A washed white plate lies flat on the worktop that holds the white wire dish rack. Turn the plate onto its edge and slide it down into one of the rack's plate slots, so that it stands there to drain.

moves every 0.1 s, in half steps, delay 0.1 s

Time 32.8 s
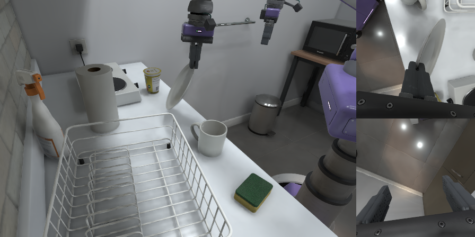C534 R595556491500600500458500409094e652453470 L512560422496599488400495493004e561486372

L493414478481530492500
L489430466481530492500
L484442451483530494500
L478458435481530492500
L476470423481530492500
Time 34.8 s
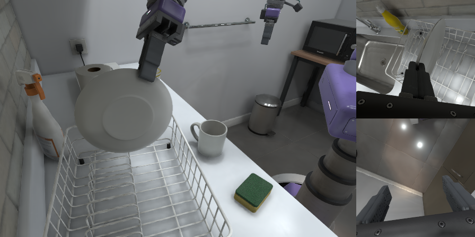C534 R595556491500600500458500409094e652453470 L482539336478575437451547573004e563478345

L454534475
L462530485497502501500
L475520491
L491508496499500502500
hold
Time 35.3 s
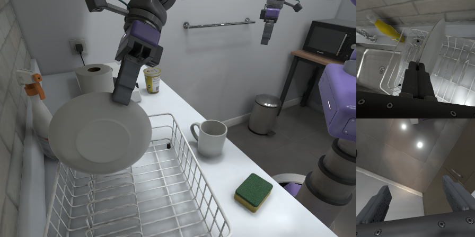C534 R595556491500600500458500409094e652453470 L473547331477573436454549574004e557489347

hold
L499498502
L499500502
L498510499
L498522499502500501500
L498538499
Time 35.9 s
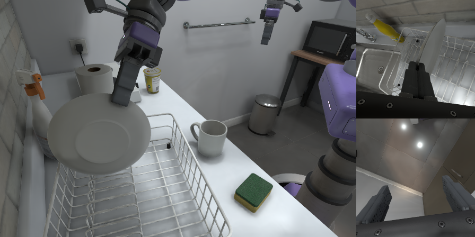C534 R595556491500600500458500409094e652453470 L472548331477574436454549574004e556491346

L500546500501500503500
L500552500
L499552502
L500550500
L501546498
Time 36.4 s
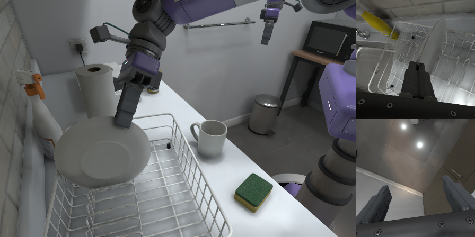C534 R595556491500600500458500409094e652453470 L472560331476574437453548574004e555495346

L501534498
L501522498
L501510498500500500500
hold
hold
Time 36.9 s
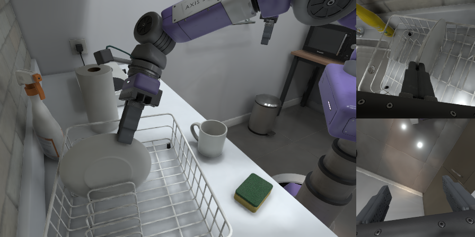C534 R595556491500600500458500409094e652453470 L472569330476574437453548574004e554499346

L500502500501500498532
hold
L502502501
hold
hold
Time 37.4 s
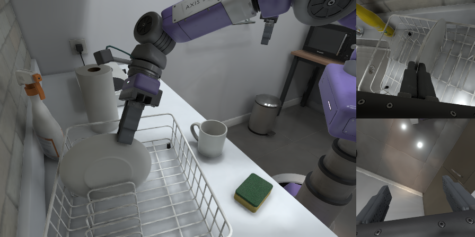C534 R595556491500600500458500409094e652453470 L472569330476574437453548574013e554499346

hold
hold
hold
L501494503500500500540
L503486509500500500540
L508472524500500500540
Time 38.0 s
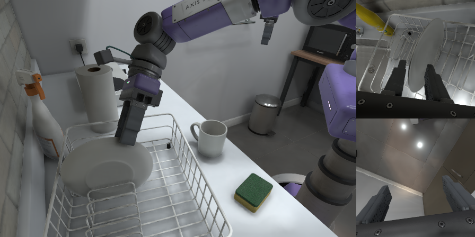C534 R595556491500600500458500409094e652453470 L473569330476574438453548574036e554499346

L514454540500500500540e509472508
L519442548500500500537
L519438548
L514446540
L510464528
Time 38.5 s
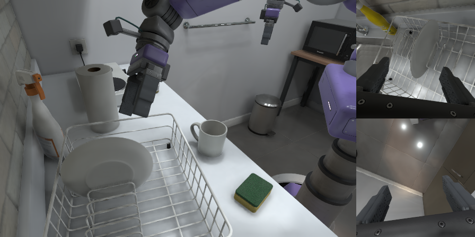C534 R595556491500600500458500409094e652453470 L476556340476574438453547575094e556491349

L506482513
L502494504
hold
hold
hold
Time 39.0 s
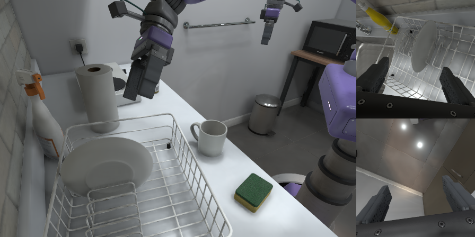C534 R595556491500600500458500409094e652453470 L478551344476574438453548575094e558488351

hold
hold
hold
hold
hold
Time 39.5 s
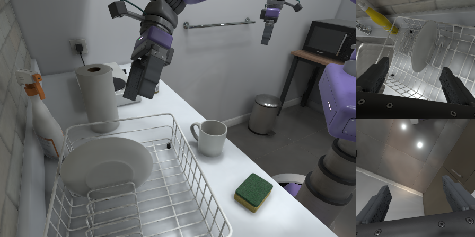C534 R595556491500600500458500409094e652453470 L478551344476574438453548574094e558488351

hold
hold
hold
hold
hold
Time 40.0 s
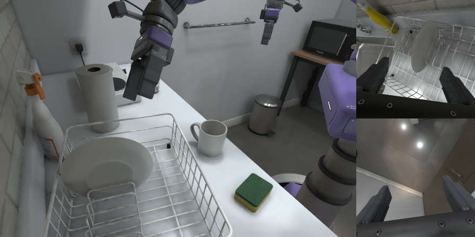C534 R595556491500600500458500409094e652453470 L478551344476574438453548574094e558488351

done
